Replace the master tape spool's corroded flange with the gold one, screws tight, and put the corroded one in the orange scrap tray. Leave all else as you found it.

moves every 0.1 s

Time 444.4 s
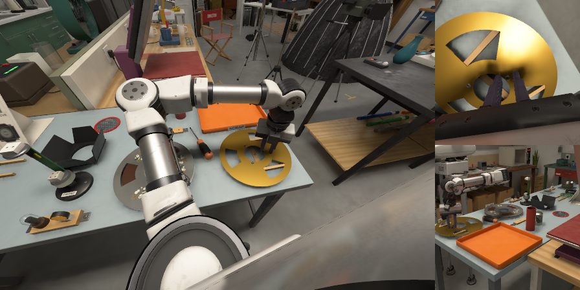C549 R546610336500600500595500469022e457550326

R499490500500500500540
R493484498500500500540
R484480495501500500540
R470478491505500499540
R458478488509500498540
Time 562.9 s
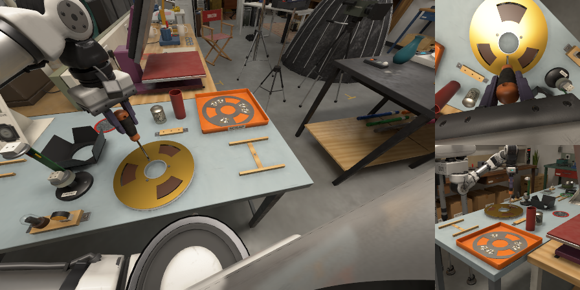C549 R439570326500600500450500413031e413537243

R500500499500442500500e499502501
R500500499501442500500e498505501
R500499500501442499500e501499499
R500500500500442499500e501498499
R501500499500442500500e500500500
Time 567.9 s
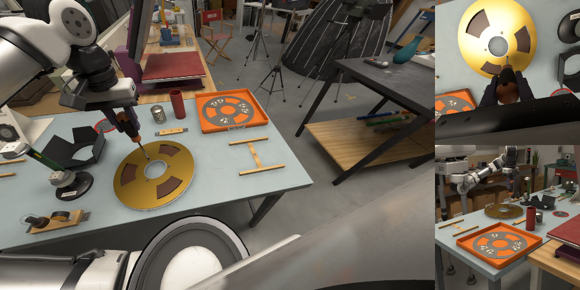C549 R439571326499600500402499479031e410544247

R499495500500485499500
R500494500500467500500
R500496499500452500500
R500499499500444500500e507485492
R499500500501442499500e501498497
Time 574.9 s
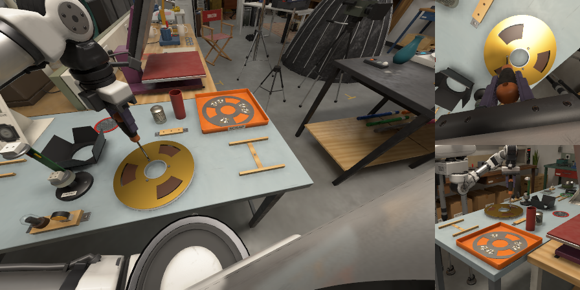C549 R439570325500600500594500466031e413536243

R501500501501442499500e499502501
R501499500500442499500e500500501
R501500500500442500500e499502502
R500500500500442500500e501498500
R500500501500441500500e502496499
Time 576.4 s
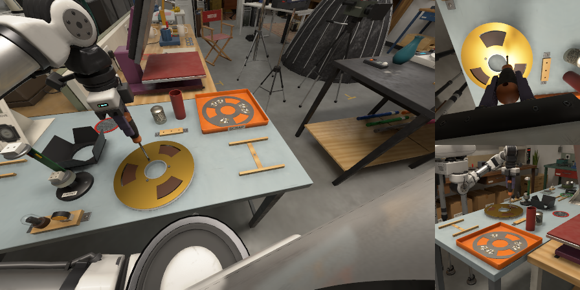C549 R439572326500600500476500597031e412539244

R500506500499557500500e492518507
R500505500500559500500e494514505
R500505500500559500500e498506500
R499505500500559500500e500501498
R499505500500559500500e498505499
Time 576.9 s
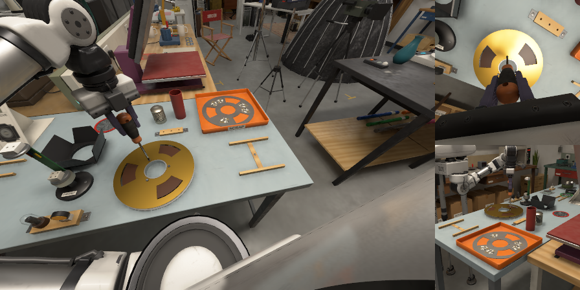C549 R439572326500600500563500578031e410543246

R499505500500559500500e498504498
R499505500500560500500e500500498
R499505500500559500500e499503499
R499505501500559500500e499503500
R499505501500559500500e500501499
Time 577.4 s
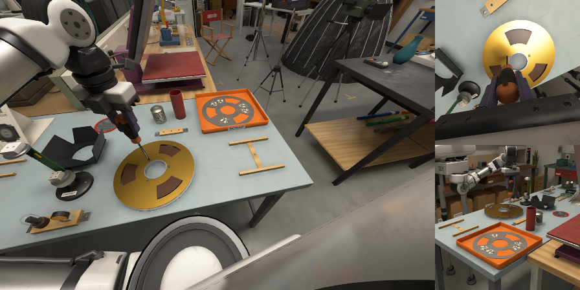C549 R439572325500600500599500487031e410543246

R499505501500560500500e499503501
R500505501500560500500e499503500
R500505501500559500500e500501499
R500505501500559500500e498504500
R499505501500559500500e498504500
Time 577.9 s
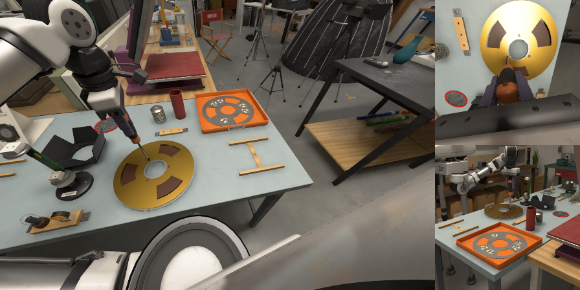C549 R439572325499600500530500404031e410543246

R499505501500559500500e500501499
R500505501500559500500e499503500
R500505501500560500500e499502500
R500504501499560500500e500499499
R500504501499559500500e499503500
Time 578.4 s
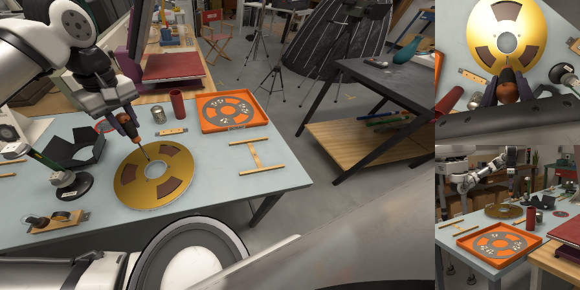C549 R438572326499600500433500426031e410543246

R500504501499559500500e499503501
R500504501499555500500e497508503
R500504500500536500500e497508503
R500504500500516500500
hold
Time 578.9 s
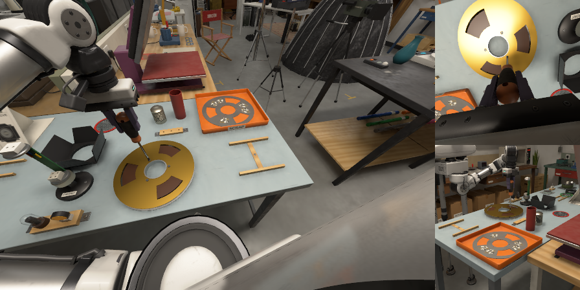C549 R439572326499600500402500479031e409545247

hold
R500499500500493499500
R500495500500484499500
R500494500500467499500
R500496500500452500500e512473488
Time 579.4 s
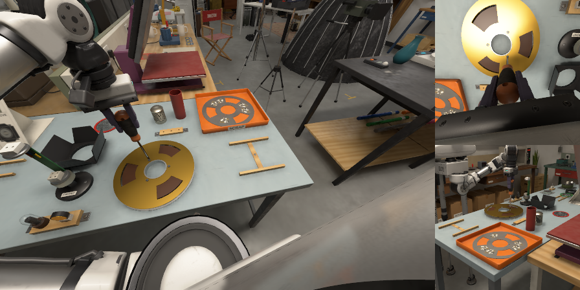C549 R439570326500600500414500449031e411542245

R499499500500444500500e509481491
R500499499500442500500e503494497
R500500499501442499500e499503500
R500500500500442499500e500500499
R500500500500442499500e501498499
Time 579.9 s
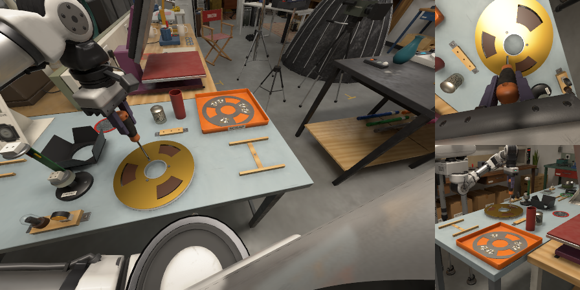C549 R439570325500600500489500401031e413537243

R500500500500442500500e501498499
R500500499500442500500e500500499
R501500499500442500500e499502501
R501499500501442500500e498504501
R501500500501442500500e499502501
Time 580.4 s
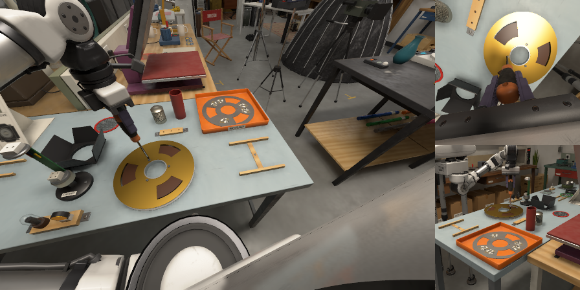C549 R439570325500600500585500447031e413537243

R500500500500442500500e500500500
R500500500500442499500e501499500
R501500500500442499500e501498499
R501499500500442500500e500499499
R500499500500442500500e499502502
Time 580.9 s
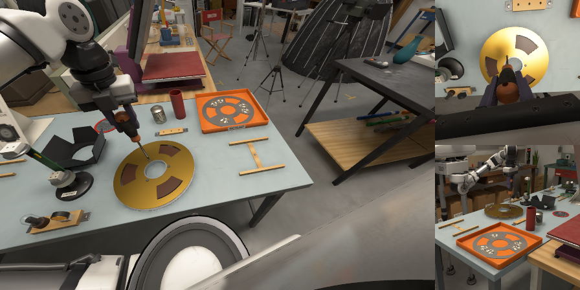C549 R439570325500600500589500546031e413537243

R500500501500442500500e498504502
R500501501500441500500e501498499
R500500500500441500500e501497499
R500500500500442500500e500500500
R500500501501442500500e499501500
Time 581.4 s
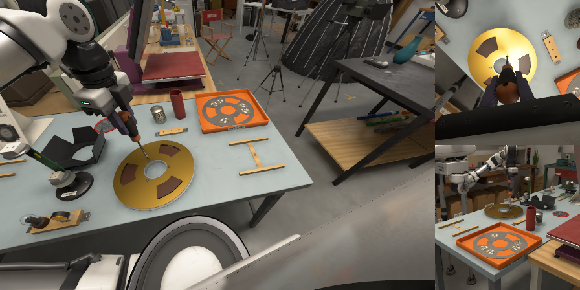C549 R439570326500600500517500599031e413537243

R500501501500442500500e500500500
R500501500500447499500e501498499
R500505500500471499500e498504500
R500508500500501500500e494511502
R500507500500530501500e490520507
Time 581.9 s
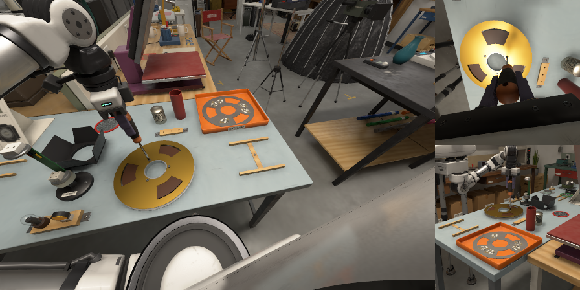C549 R439572326500600500456500590031e412539243

R500506500500548500500e490523509
R499506500499557500500e494515505
R499505500500559500500e499503499
R500505500500559500500e499503499
R500505500500559501500e499503500
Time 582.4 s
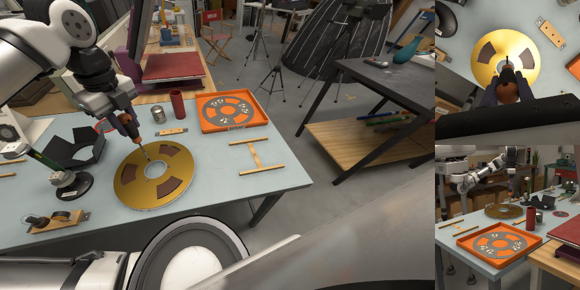C549 R439572326500600500545500589031e410543246

R499505500500559501500e500501498
R499505500500559500500e499503498
R499505500500559500500e498504499
R499505501500560500500e500500498
R499505501500560500500e499503499
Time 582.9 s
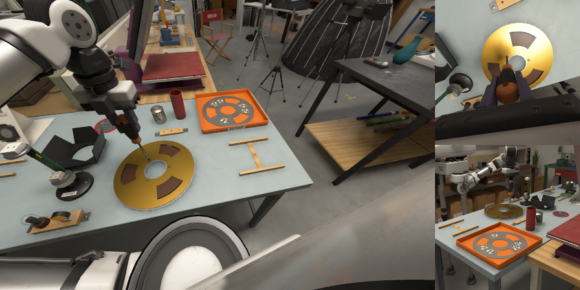C549 R439572325500600500600500496031e410543246

R499505501500559500500e499504500
R499505501500559500500e500500498
R499505501500559500500e499502499
R500505501500559500500e498505500
R500505501500559500500e499502499
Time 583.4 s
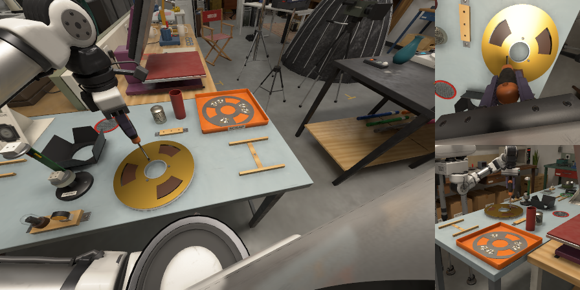C549 R439572325500600500557500418031e410543246

R500505501500559500500e499503499
R499505501500560500500e498504499
R499505501499560500500e500501499
R500505501499559500500e499502500
R500505501500559500500e499503500
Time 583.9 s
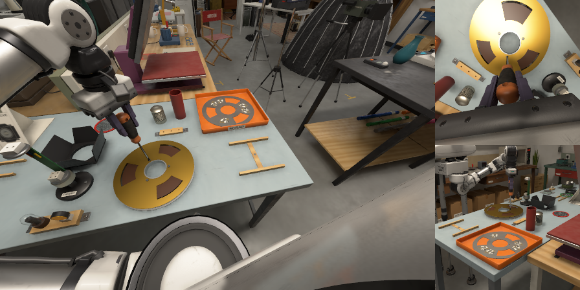C549 R438572326499600500450500413031e410543246

R500504501499559500500e500499499
R500504501499559500500e499502500
R500504501499555500500e499502500
R500504500500537500500e500501499
R500504500
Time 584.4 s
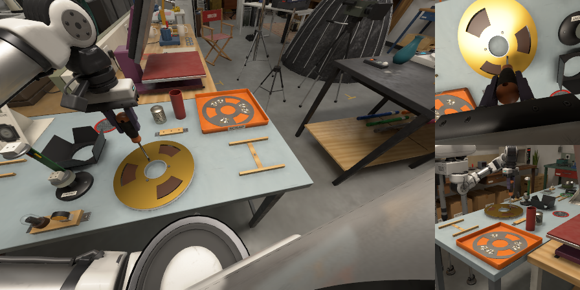C549 R439572326500600500403500476031e410543246

hold
R500504501499501500500
hold
hold
R500499500500493499500
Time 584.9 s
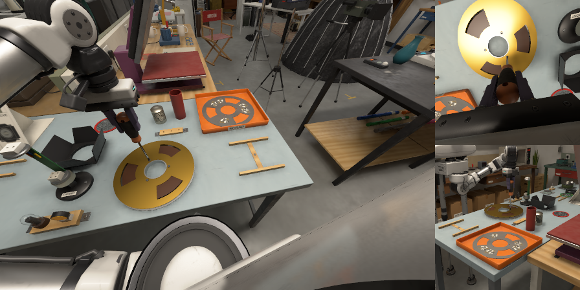C549 R439572326499600500402499478031e410543246

R500494500500484499500
R500493499500467499500
R500496499500452500500e508483492
R499499499500444500500e505490494
R499500500500443500500e501497498
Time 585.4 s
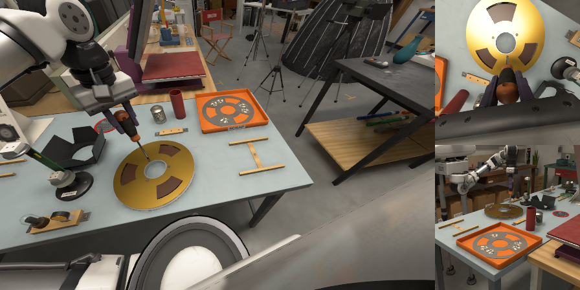C549 R438570326500600500441500419031e413537243

R500500500500442500500e498503501
R501500500501442500500e501499499
R500500500501442500500e502497497
R500499499500442499500e500500499
R500499499500442499500e498504501
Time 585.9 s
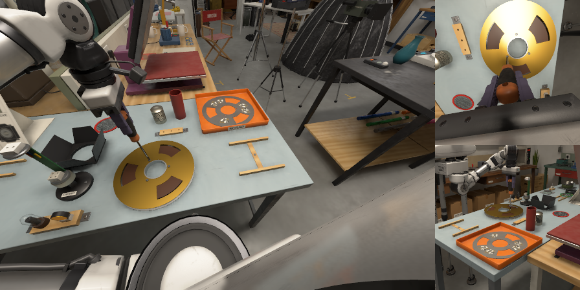C549 R439570325500600500539500408031e413537243

R501500500500442499500e499502500
R501500500500442500500e500500500
R501500500500442500500e500499499
R500500500500442500500e501498499
R500500500500441500500e501498499
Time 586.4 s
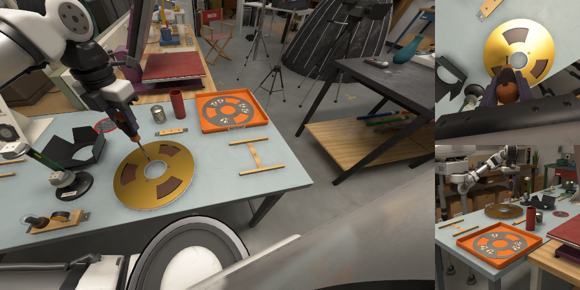C549 R439570325500600500597500475031e413537243

R501500500501441500500e499502501
R501500500501442500500e498504502
R500500500500442500500e501498500
R500500500500442499500e501498500
R500500501500442500500e500500500
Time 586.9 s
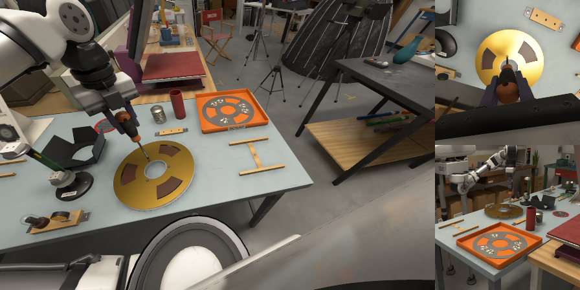C549 R439570325500600500563500578031e413537243

R500500501500442500500e500500501
R500500501500442500500e500500500
R500500500501442500500e498503501
R500501500500442500500e500499499
R500501500500447499500e500500500
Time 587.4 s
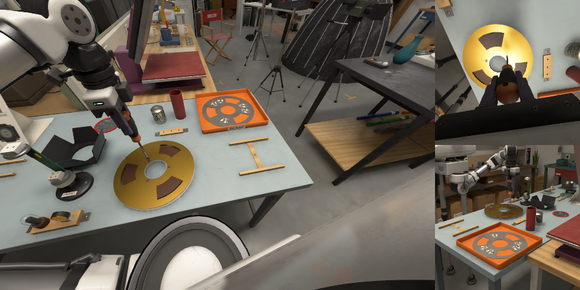C549 R439571326500600500467500594031e413537243

R500505500
R500509500500501500500
R500507500500530500500e494512504
R500505500500548500500e491520508
R499505500499557500500e492518507
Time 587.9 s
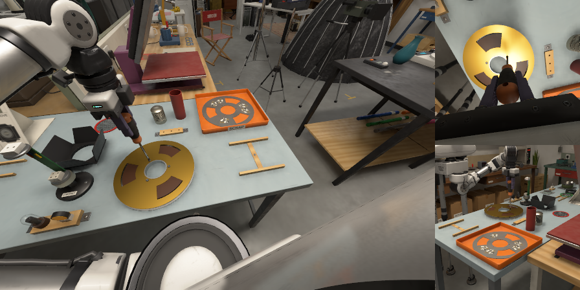C549 R439572326500600500496500600031e411541245

R499504500500559500500e496511504
R500504500500559500500e498504499
R500504500500559501500e499502498
R499504500500559501500e499502499
R499504500500559500500e499503498
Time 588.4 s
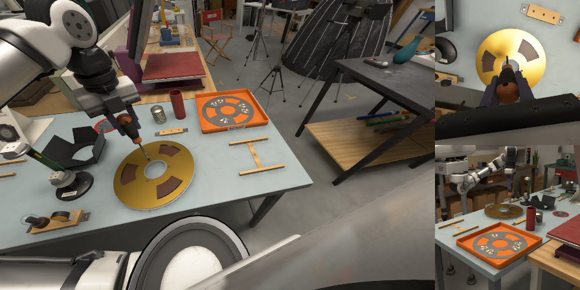C549 R439572325500600500577500563031e410544246

R499504500500559500500e499502498
R499504500500559500500e500501499
R499504501500559500500e500501499
R499504501500559500500e500501500
R499504501500559500500e499502499
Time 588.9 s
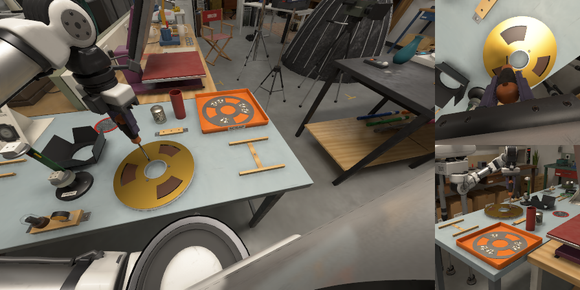C549 R439572325500600500590500457031e410543246

R500504501500559500500e499502499
R500504501500559500500e499502499
R500504501500560500500e499503499
R499504501500560500500e499503499
R499504501500559500500e499502499
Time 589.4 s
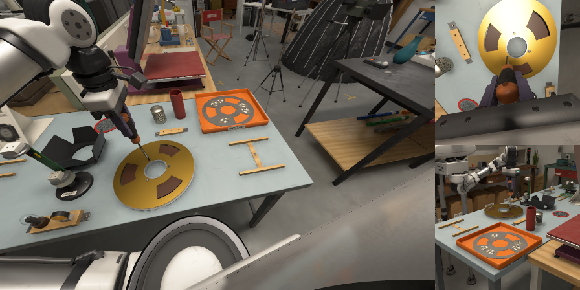C549 R438572326499600500509500400031e410543246

R500504501500559500500e499502499
R500504501500559500500e499502498
R500504501500559500500e500501500
R500504501499559500500e499502500
R500504501499559500500e500500500
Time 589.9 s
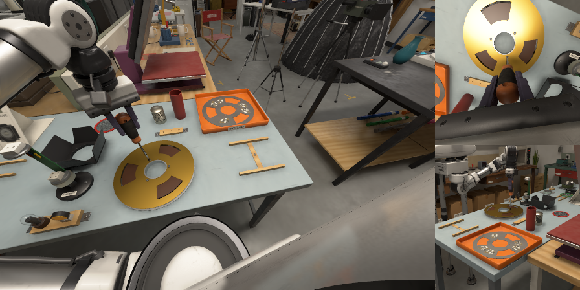C549 R439572326499600500426500433031e410543246

R500503501499555500500e496509503
R500503500500536500500
R500503500500516500500
hold
hold
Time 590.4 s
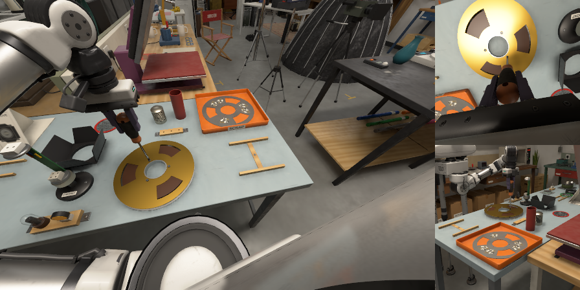C549 R439572326500600500402500479031e409546247

R500498500500493500500
R500494500500484499500
R500493500500467499500e509479492
R500496500500452500500e512473488
R500499500500444500500e508483492
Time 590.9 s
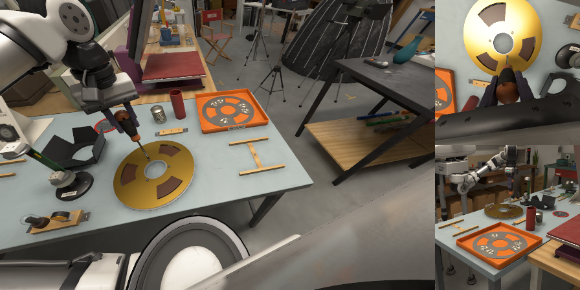C549 R439570326499600500426500432031e412539244

R500500499500442499500e505491495
R499500499500442499500e502497497
R500500499500442500500e500500500
R500500500500442500500e498504501
R500500500501442500500e499502500
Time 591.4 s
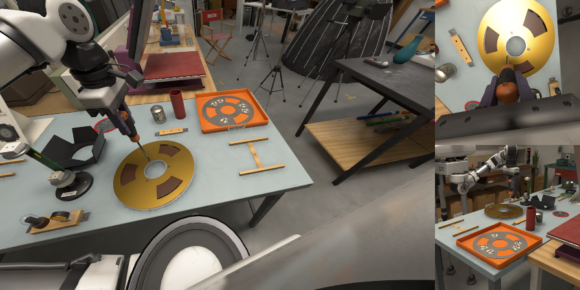C549 R439570325500600500520500402031e413537243

R500500500501442500500e500500499
R501500499500442500500e500499499
R501500500500442499500e501498499
R501500500500442499500e500499499
R500499500500442500500e499502501
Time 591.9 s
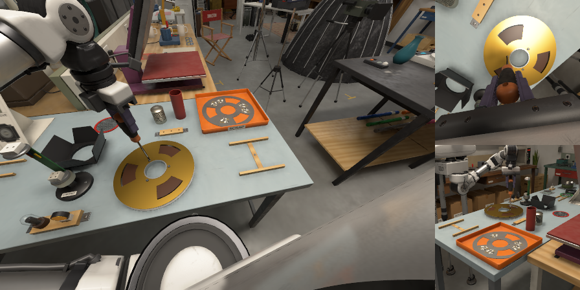C549 R439571325500600500594500466031e413537243

R500500500500442500500e498504502
R501500500501442500500e501499499
R501500500501442500500e501498499
R500499500500442500500e500500500
R500500501500442499500e500500501
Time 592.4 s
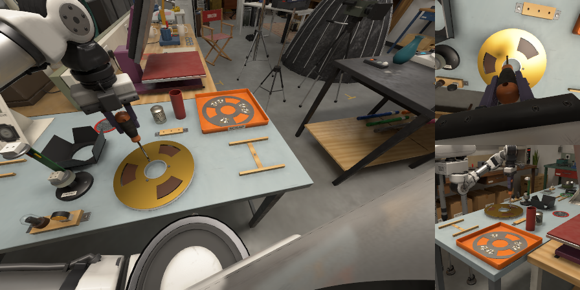C549 R439570325500600500584500555031e413537243

R500500501500442499500e500500501
R500500500500441500500e499502501
R500500500500441500500e501498500
R500501501500442500500e501497499
R500500501500442500500e500500501
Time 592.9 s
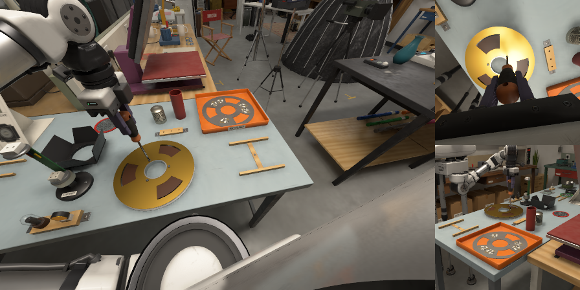C549 R439571326500600500486500599031e413536243

R500501500500447500500e498503501
R500505500500471500500
R500509500500501500500e494512503
R500507500500529500500e490522507
R499505500500546500500e492518506
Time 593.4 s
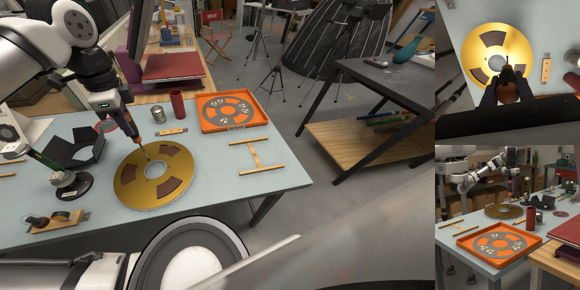C549 R439572326500600500475500597031e411541245

R499505500500554500500e495512503
R500504500500556500500e499503500
R500504500500556501500e498505500
R500504500500556500500e499503500
R499504500500556500500e499503499
